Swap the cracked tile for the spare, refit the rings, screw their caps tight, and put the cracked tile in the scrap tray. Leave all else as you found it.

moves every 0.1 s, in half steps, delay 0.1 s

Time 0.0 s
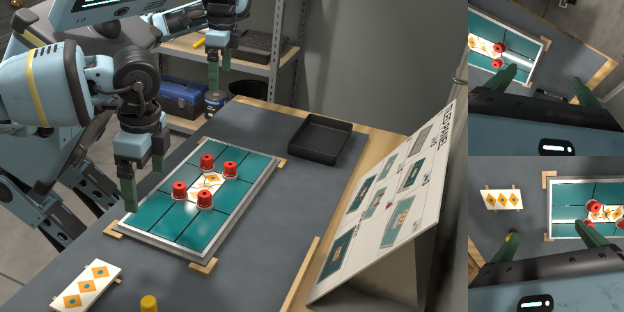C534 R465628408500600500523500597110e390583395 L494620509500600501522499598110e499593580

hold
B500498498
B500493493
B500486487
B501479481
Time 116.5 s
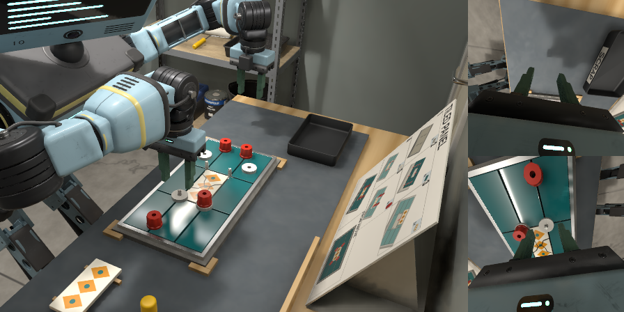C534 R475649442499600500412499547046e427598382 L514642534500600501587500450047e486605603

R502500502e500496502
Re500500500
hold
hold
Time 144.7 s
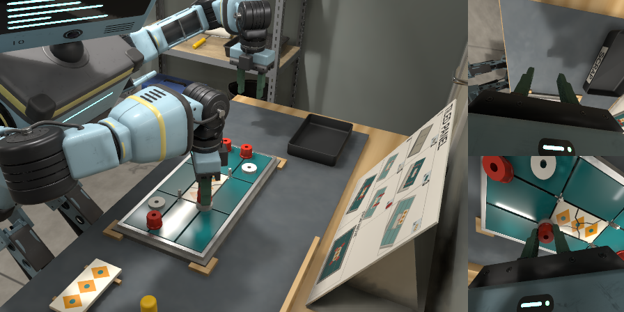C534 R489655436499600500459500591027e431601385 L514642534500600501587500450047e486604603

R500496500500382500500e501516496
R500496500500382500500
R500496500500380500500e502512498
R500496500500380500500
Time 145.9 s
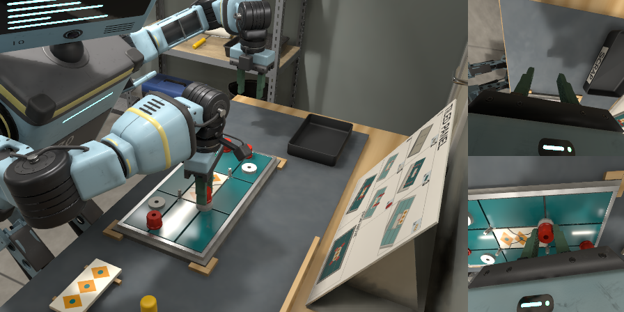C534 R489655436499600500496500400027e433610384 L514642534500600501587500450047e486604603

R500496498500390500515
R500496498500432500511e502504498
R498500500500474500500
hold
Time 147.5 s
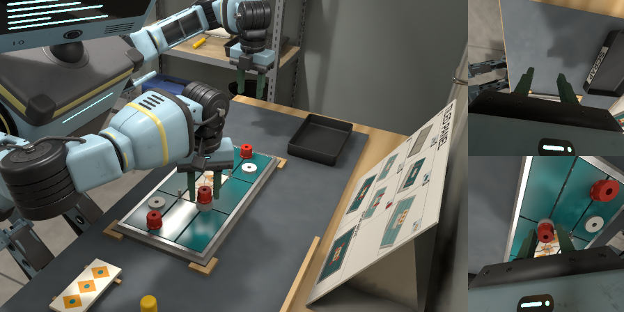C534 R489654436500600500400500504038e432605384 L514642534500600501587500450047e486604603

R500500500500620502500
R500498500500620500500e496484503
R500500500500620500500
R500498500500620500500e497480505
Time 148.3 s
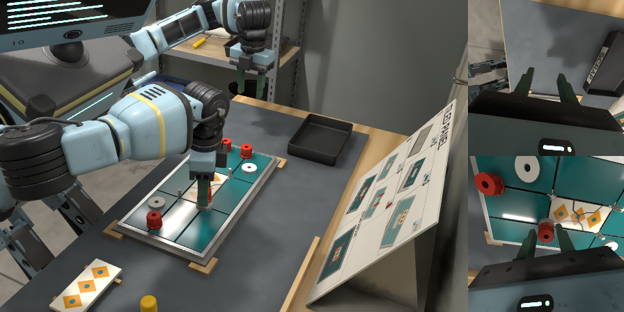C534 R489654436500600500526500597038e430597386 L514642534500600501587500450047e486604603

R500500500500622502500
R500500500500620500500e498476511
R500500500500616500461
R500498500500580500500
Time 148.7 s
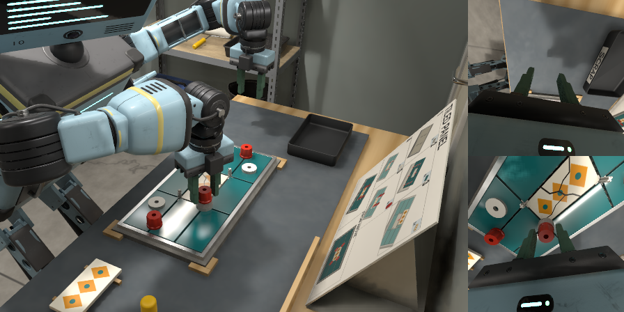C534 R489654436499600500594501533029e429593387 L514642534500600501587500450047e486605603

R500500500500532500500
hold
hold
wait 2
R500500500500454500500e500504498
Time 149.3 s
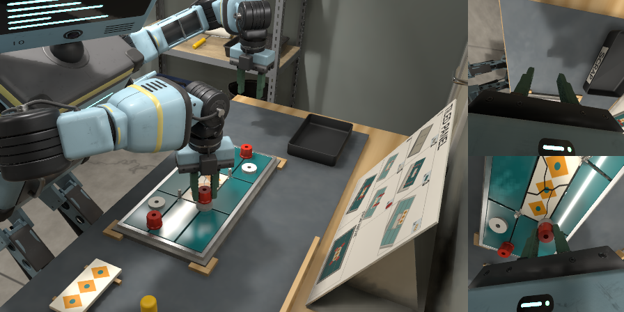C534 R489654436499600500596501526028e429592387 L514642534500600501587500450047e486605603

R500498500500408500500
R500498500500390500500
R500498500502390500500e500518490
R500498500502390500500
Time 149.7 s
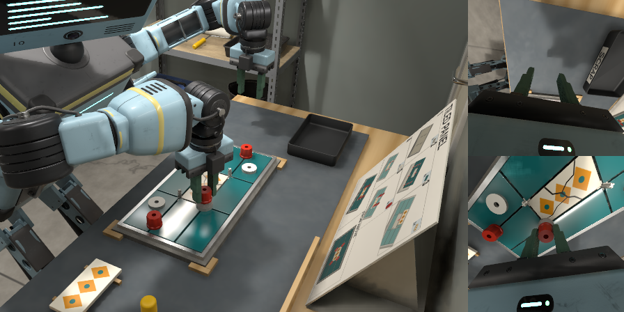C534 R489654436499600500561501579028e430596386 L514642534500600501587500450047e486605603

R500498500500390500500
R500498500500390500500e501516494
R500498500502390500500
R500498500500390500500e501514496
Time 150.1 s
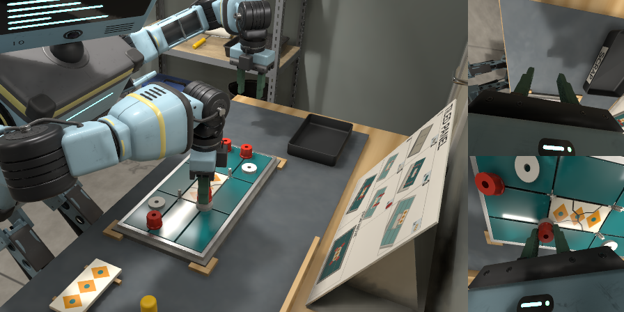C534 R489654436499600500484500599028e431600385 L514642534500600501587500450047e486604603

R500498500500388500500
R500498500500388500500e501514496
R500496500500388500500
R500496500500390500500e502512498
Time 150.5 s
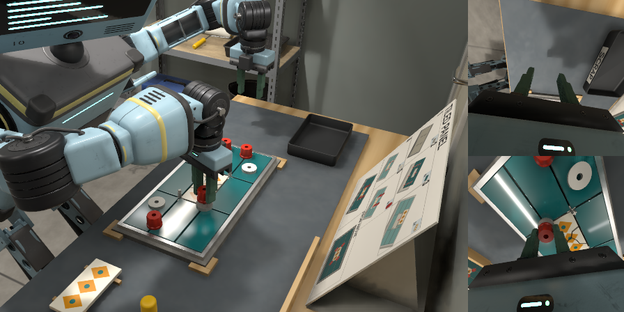C534 R489654436500600500416500555028e432603385 L514642534500600501587500450047e486604603

R500496500500390500500
R500496500500390500500e502508500
R500496500500388500500
R498498500500388500500
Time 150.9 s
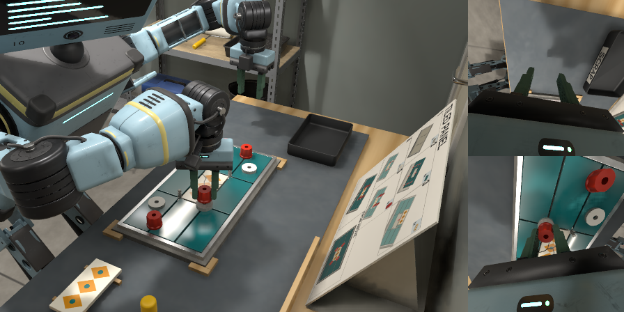C534 R489653436500600500403500476028e432606384 L514642534500600501587500450047e486605603

R500502500500390500500e502514498
R500500500500390500500
R500500500500390500500e502508500
R500500500500390500500
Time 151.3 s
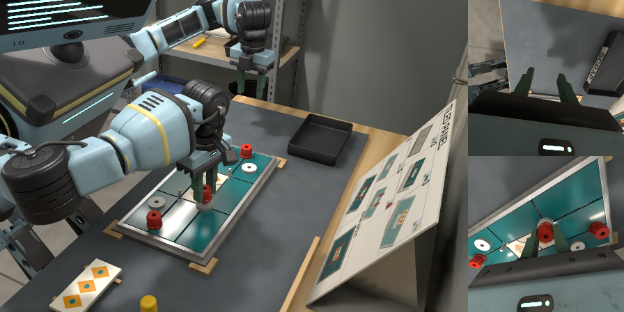C534 R489653436499600500452500412028e433608384 L514642534500600501587500450047e486604603

R500500500500398500500
R500500500500434500500
hold
hold
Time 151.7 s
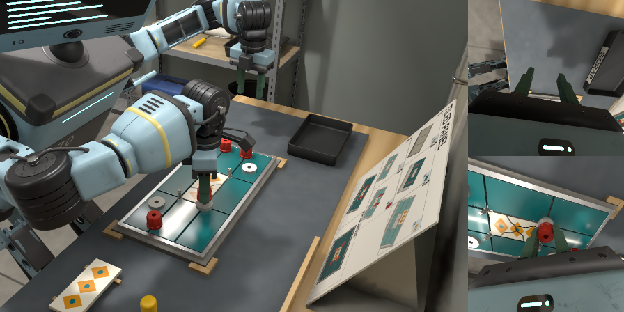C534 R489653436499600500510500401028e433610384 L514642534500600501587500450047e486604603

hold
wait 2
R500502500
Re498492500
hold
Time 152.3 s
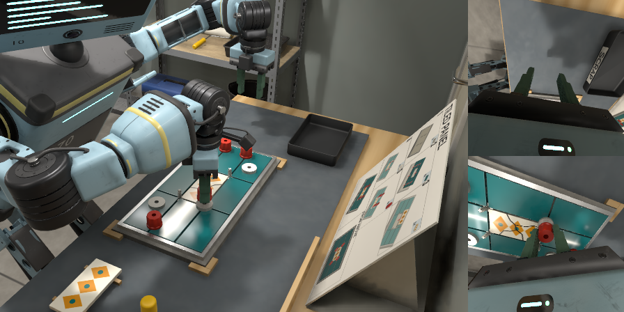C534 R489653436499600500510500401028e433610384 L514642534500600501587500450047e486605603

hold
hold
R499480496500506500500
R496462489500518500500
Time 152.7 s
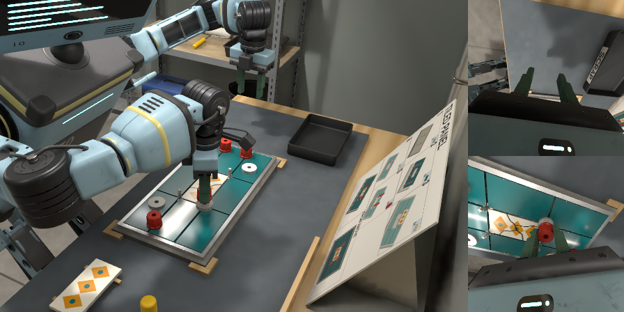C534 R489652436499600500508500400028e433609384 L514642534500600501587500450047e486605603

R483468467500550500500
R473486446500582500500
R471496434500596500500e453488456
R471500434500598500500
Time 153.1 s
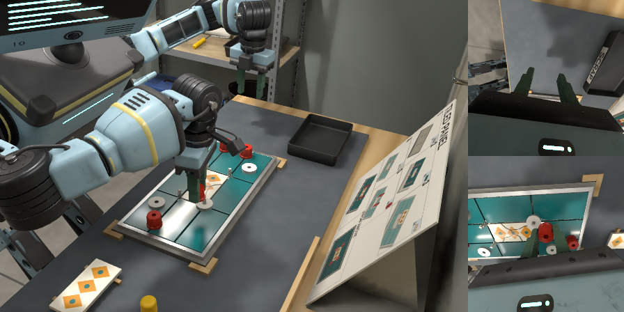C534 R484647426500600500457500410028e426606377 L514642533500600501587500450047e486605603

R470506439500600502500
R472514442500592502500
R482538461500560500500e468512474
R493558483500526500500
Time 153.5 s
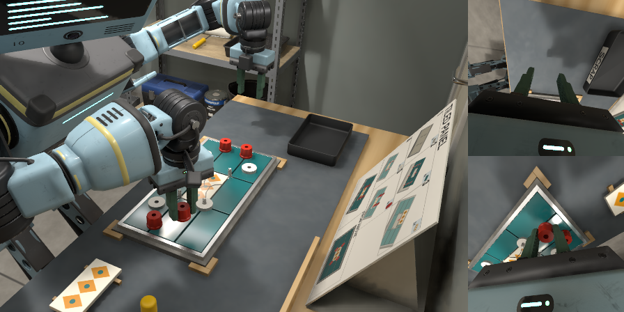C534 R479651414500600500413500451028e417607370 L514642534500600501587500450047e486605603

R499550496
R500532500
R500514502
hold
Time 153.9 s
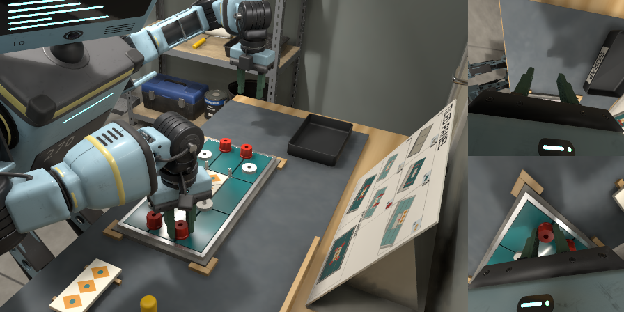C534 R479659414500600500411500454028e416611369 L514642534500600501587500450047e486605603

R500502500
hold
R500502500500500500514
R500502500500500500512
hold
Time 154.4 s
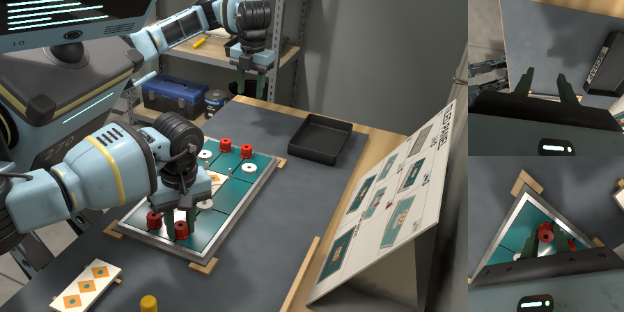C534 R479659414500600500411500455042e416611369 L514642534500600501587500450047e486605603

hold
R500496500
R500478500
R501458504500504500500
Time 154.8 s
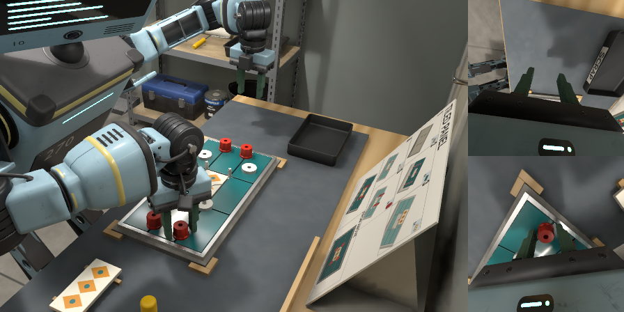C534 R479658414499600500411500454040e416610369 L514642534500600501587500450047e486605603

R507448517500526500500
R517454533500552500507e521464524
R524474550500576500500e536468536
R528494562500592502500e543476542
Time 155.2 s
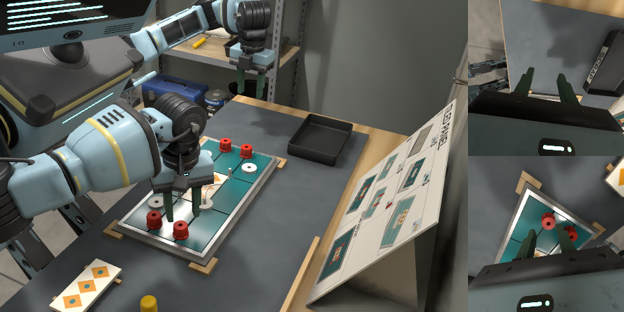C534 R481648418500600500402500480047e421603374 L514642534500600501587500450047e486604603

R529506566500600502500e543482544
R531504563500600500500e542482547
R525504552500584500500
R518502539500560500500
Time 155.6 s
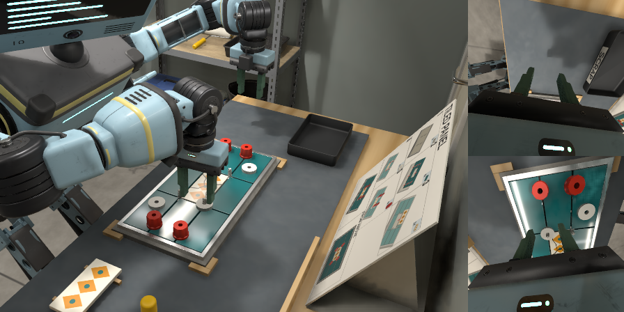C534 R487649432499600500413499549047e430600383 L514642534500600501587500450047e486605603

R508502521500532500500
R503500505500512500500
hold
hold
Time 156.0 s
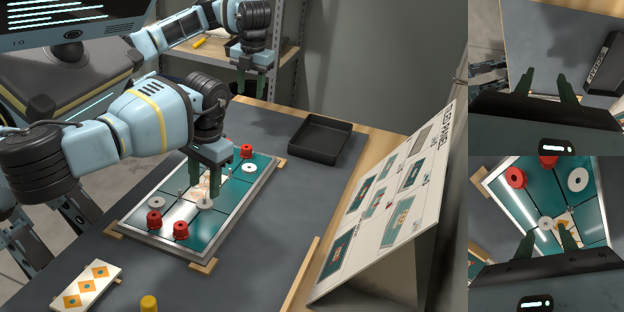C534 R489649436499600500426499567047e431600386 L514642534500600501587500450047e486605603

hold
R500516500
R500532500
R500540500
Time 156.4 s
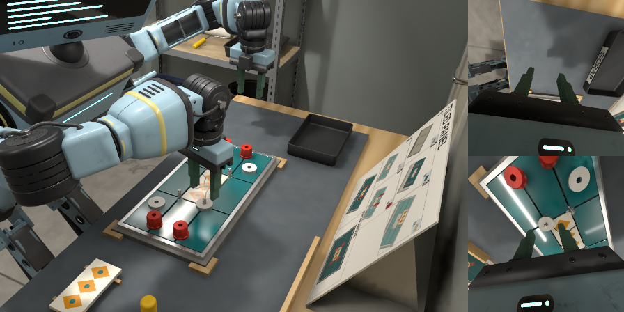C534 R489653436499600500425499567047e432601385 L514642534500600501587500450047e486605603

R500538500502500498500
R500532500
R500520500e500504498
R500510500
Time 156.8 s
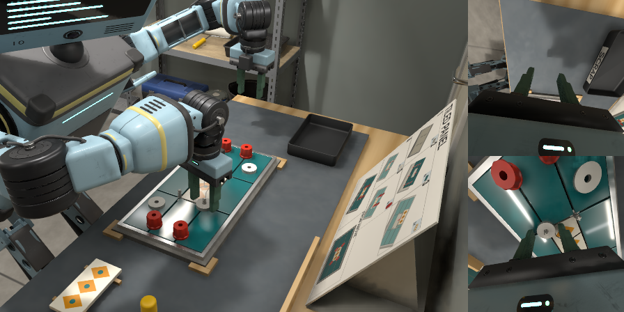C534 R489659436500600501425500567047e432605384 L514642534500600501587500450047e486605603

hold
hold
R500500500500500500460
R500500500500500500460
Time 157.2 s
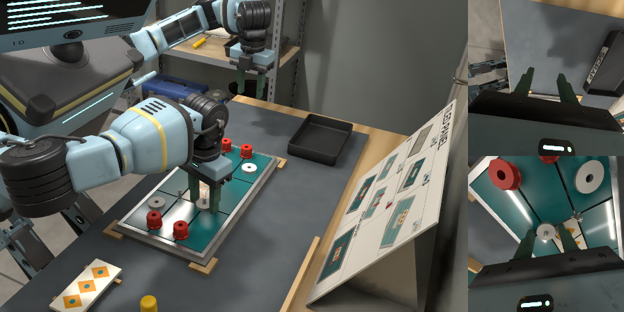C534 R489660436500600500425500567043e432604384 L514642534500600501587500450047e486605603

R500500500500500500460
R500500500500500500490
R500500500500500500490
R500500500500500500490
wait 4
R500478500
R500456498500502500500
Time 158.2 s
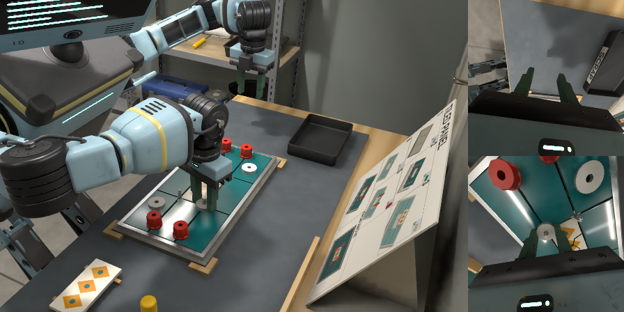C534 R489659436500600500425500567033e431604384 L514642534500600501587500450047e486605603

R502444489500520500500
R504446479500542500500
R506464466500568502500e485470497
R508488456500588502500
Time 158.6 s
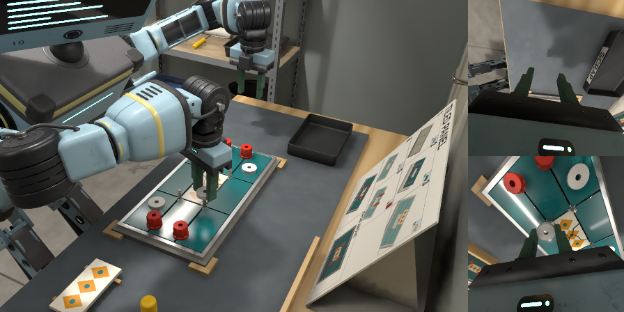C534 R490648433500600501442500581033e429598384 L514642534500600501587500450047e486605603

R509510451500592500500
R510524455500586500500
R505544473500554500500e496514489
R502558489500520500500e500520492
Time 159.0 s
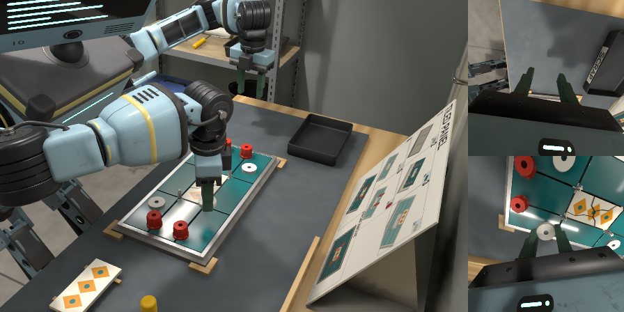C534 R491651423500600501502499600033e427599381 L514642534500600501587500450047e486605603

R500550500
R500530502500500500500
R500512500
hold
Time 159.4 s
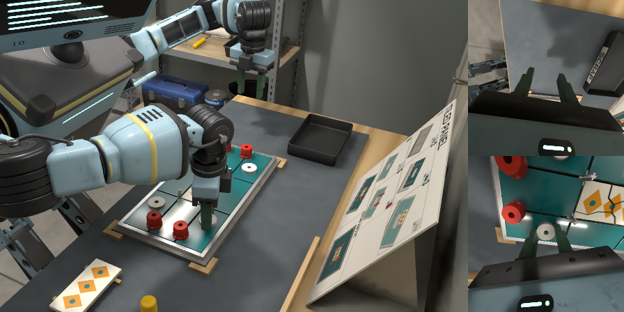C534 R491660423500600500505500600033e427602380 L514642534500600501587500450047e486605603

hold
R500504500500500500514
R500504500500500500512
hold
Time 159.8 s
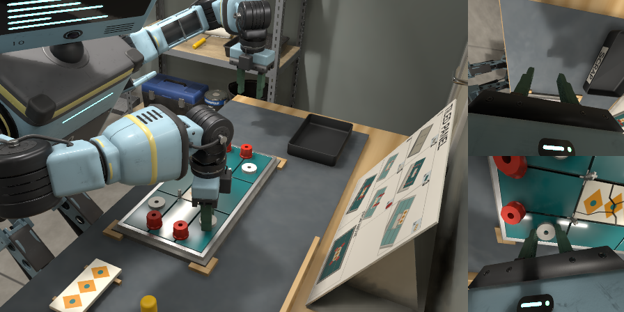C534 R491660423500600500506500600045e427602380 L514642534500600501587500450047e486605603

hold
R500496500
R500476500
R499454496
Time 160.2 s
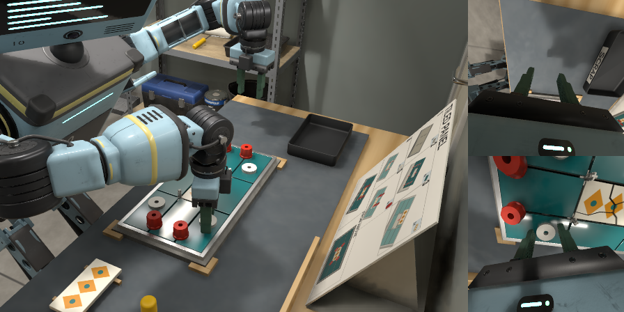C534 R491658423500600500506500600045e427601380 L514642534500600501587500450047e486605603

R492442479500504500500
R483446456500508500497e470472483
R474468428500514500500
R464492409500518500500
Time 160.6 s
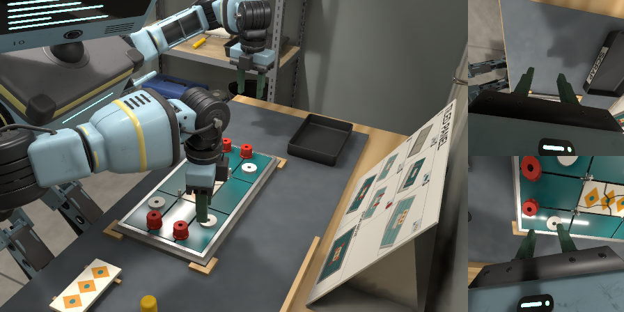C534 R488648414500600500511500599042e421597376 L514642534500600501587500450047e486604603

R461502398500520500500
R461502398500520502500e439508457
R462502399500520502500e438504463
R462502399498520500500
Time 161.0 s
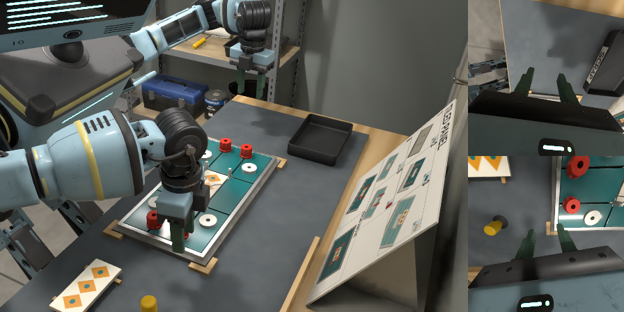C534 R480648392500600501526499596042e407599366 L514642534500600501587500450047e486605603

R462502399498520500500
R464502401500518500500
R470502422500514500500
R479502445498510500500e476502491
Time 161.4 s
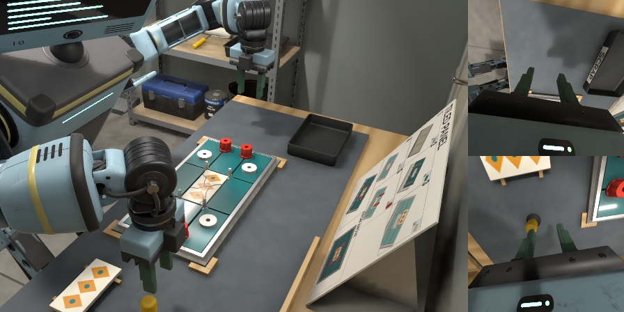C534 R473649372500600501539499592042e397602360 L514642533500600501587500450047e486605603

R491500473498506500500
R498498492
hold
R500500500
hold
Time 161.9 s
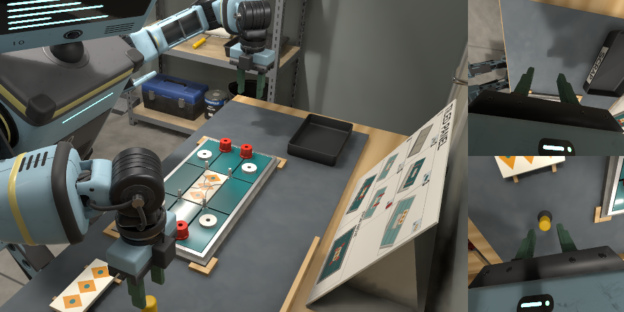C534 R471649368500600500541500591042e395602360 L514642534500600501587500450047e486605603

hold
R498522498
R497544496
R497554496
R500548500
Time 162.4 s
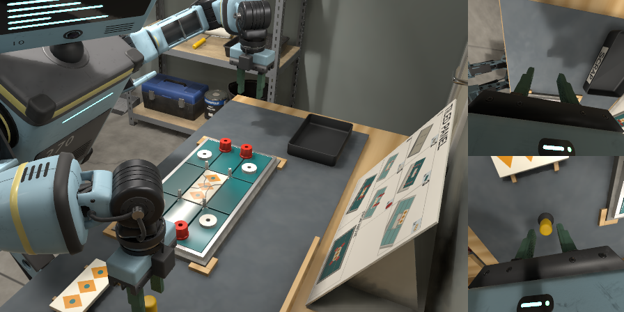C534 R471656368500600500541500591042e394605359 L514642534500600501587500450047e486605603

R500530502
hold
hold
R500500500502500500460
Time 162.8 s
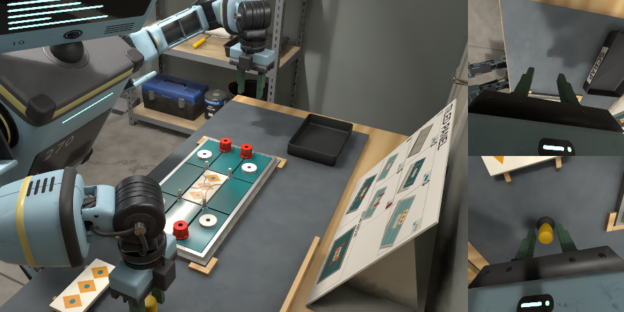C534 R471660368500600500541500591042e394607359 L514642534500600501587500450047e486605603

R500500500502500500460
R500500500500500500466
hold
hold
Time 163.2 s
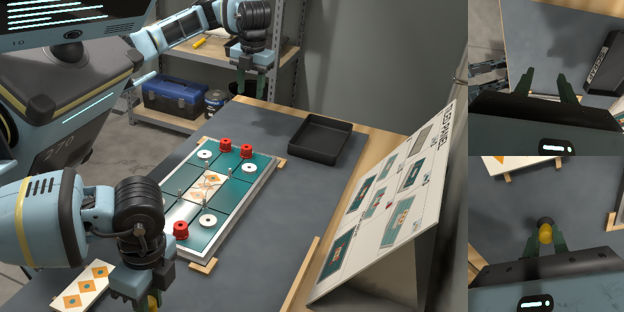C534 R471660368500600500541500591024e394607359 L514642534500600501587500450047e486605603

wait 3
R500474500
R500448500e501476506
R501428504e502464510
R503424518
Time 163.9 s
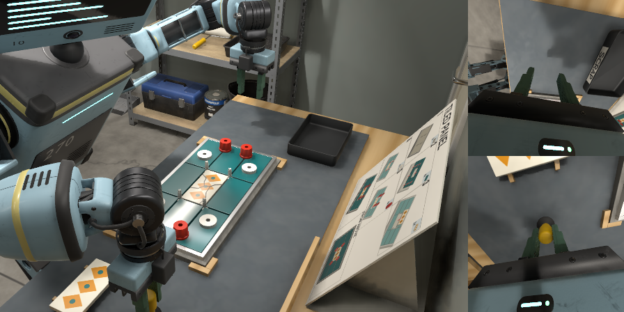C534 R471653368500600500541500591024e394603360 L514642534500600501587500450047e486604603

R510446553
R519478586
R522496604e541484521
R524498609e544478526
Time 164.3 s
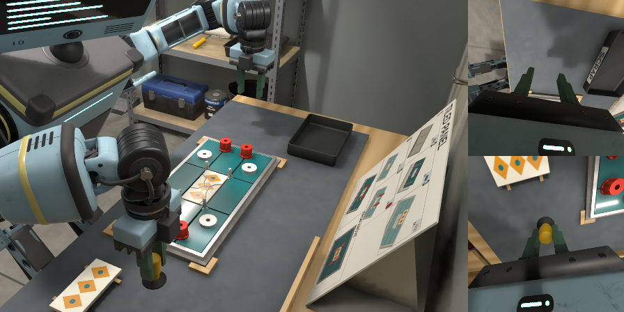C534 R474643381500600500541500591024e401598363 L514642534500600501587500450047e486605603

R523498608e547478530
R521500608
R523500608
R523500608
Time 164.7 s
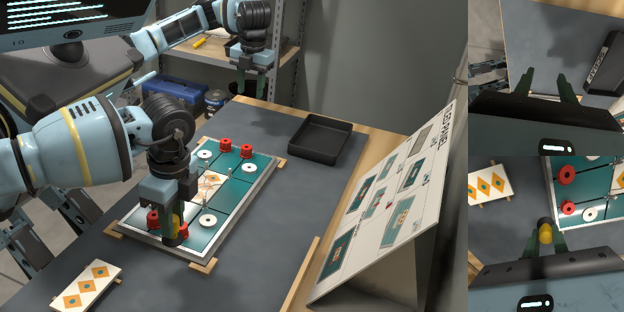C534 R478643404500600500541500591024e411594370 L514642534500600501587500450047e486604603

R524500609e559482550
R524500609e558480556
R523498608e554482559
R521500608
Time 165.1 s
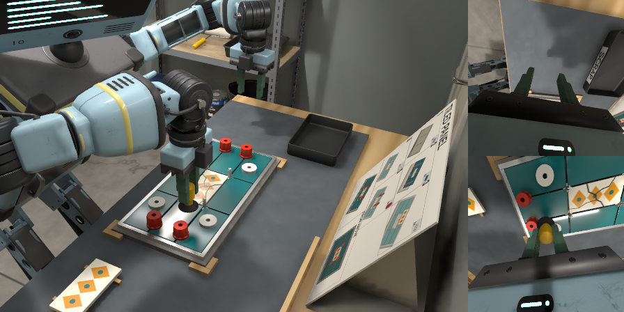C534 R483643428500600500541500591024e424591382 L514642534500600501587500450047e486605603

R523500606
R522504600
R516518572
R508530539e522506526
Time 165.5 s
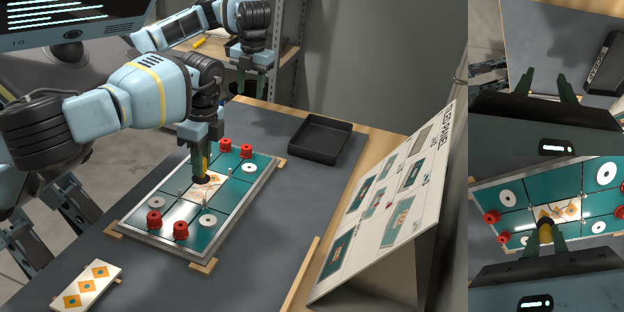C534 R488644450500600500541500591024e435590396 L514642534500600501587500450047e486604603

R503524514
hold
hold
hold
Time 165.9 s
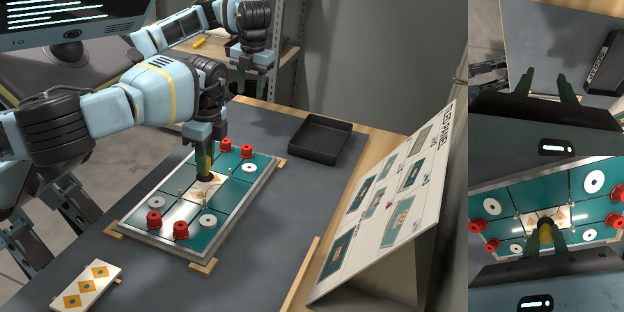C534 R488648453500600500541500591024e435591397 L514642534500600501587500450047e486604603

R500500500500500502500
hold
hold
hold
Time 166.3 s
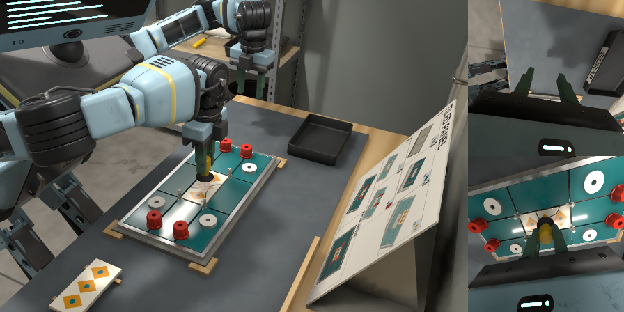C534 R488648453499600500541500591024e436591397 L514642534500600501587500450047e486604603

R500518500
R502536498
R502536498
R502524500
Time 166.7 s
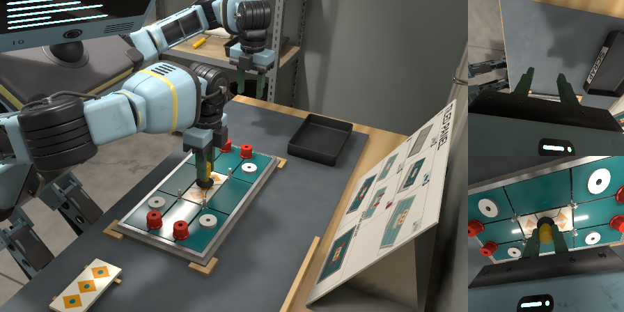C534 R489654453499600500541500591024e437594396 L514642534500600501587500450047e486604603

R500512500
hold
R500506500
R500506500500500500500
R500504500
R500498500
R500490500
